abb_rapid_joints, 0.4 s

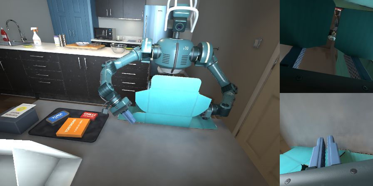R joints 58 50 -61 73 110 -67 24, 560 -238 39, 16 67 -72, -19 -70 -69, 7. L joints 29 39 -43 92 136 -56 89, 445 52 83, 2 -100 -2, 100 2 2, 73. Torso joints 339. Base. Camera 1087 -168 477, -89 -7 -46, -10 99 5
T_ROB_R: MoveAbsJ [58.0,49.8,-60.9,72.8,109.8,-66.6,23.5], vmax, fine, tool0;
T_ROB_R: g_MoveTo 6.6;
T_ROB_L: MoveAbsJ [29.0,38.9,-43.4,91.5,136.3,-55.6,89.3], vmax, fine, tool0;
T_ROB_L: g_MoveTo 73.0;
Set_torso [338.6];
Set_base [0.0,0.0,0.0];

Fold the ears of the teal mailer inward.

T_ROB_R: MoveAbsJ [51.9,63.3,-64.8,100.2,103.6,-49.9,42.7], vmax, fine, tool0;
T_ROB_R: g_MoveTo 0.0;
T_ROB_L: MoveAbsJ [28.7,38.6,-43.8,90.3,135.7,-55.9,88.4], vmax, fine, tool0;
T_ROB_L: g_MoveTo 74.4;
Set_torso [337.5];
Set_base [0.0,-0.1,0.0];
